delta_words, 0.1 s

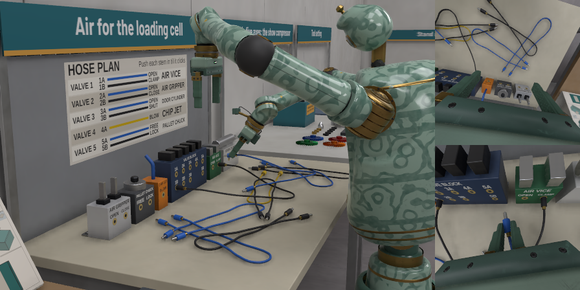R 55 417 1904, -57 82 9, 17 1 99, 14. L -28 171 1461, 0 100 0, -40 0 -92, 110. Base. Camera 532, 0 20 98, 100 0 0

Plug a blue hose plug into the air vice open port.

R left 5 down 21 away 22 cw 8 close 7 L right 0 B500500500
